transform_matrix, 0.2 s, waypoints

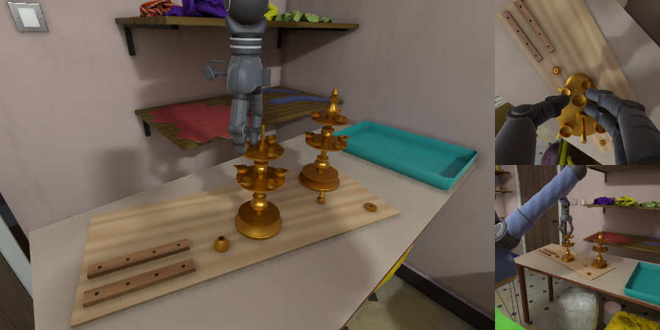R 711 -140 255, 0 0 -100, 67 -74 0, 26, tips 0 -25 177, 15 23 178, -15 23 178. Camera 282 136 478, 73 -48 -49, -55 -84 2
matrix: 0.740 0.673 0.001 0.711 0.673 -0.740 0.005 -0.140 0.004 -0.003 -1.000 0.255; gripper: 0.026; thumb: 0.000 -0.025 0.177; index: 0.015 0.023 0.178; middle: -0.015 0.023 0.178

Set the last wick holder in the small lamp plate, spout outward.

gripper: 0.029; thumb: 0.000 -0.026 0.177; index: 0.015 0.025 0.178; middle: -0.015 0.025 0.178
